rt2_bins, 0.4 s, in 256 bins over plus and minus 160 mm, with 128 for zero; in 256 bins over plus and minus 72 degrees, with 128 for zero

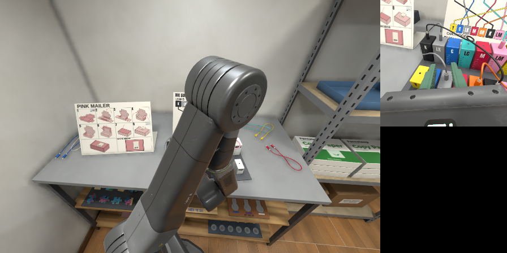R 248 -320 115, 89 -30 -35, -29 -95 7, 30. Base. Head -38 39. Camera -103 -55 681, 62 -48 -62, -61 -79 0

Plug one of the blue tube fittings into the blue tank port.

0 148 175 195 99 144 154 186 128 128 128 128 128
